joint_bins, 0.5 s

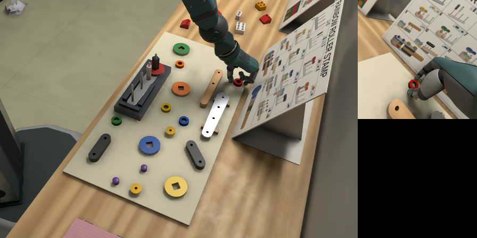R joints 12 96 52 -5 13, 721 -123 24, 5 12 -99, 92 -38 0, 17, tips 15 24 125, 16 69 125, 6 44 74. Torso joints 858. Base. Camera 289 -805 763, 22 59 -78, 97 -24 10

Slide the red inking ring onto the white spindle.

128 128 128 128 128 0 128 131 127 128 124 127 128 128 127 128 128 128 128
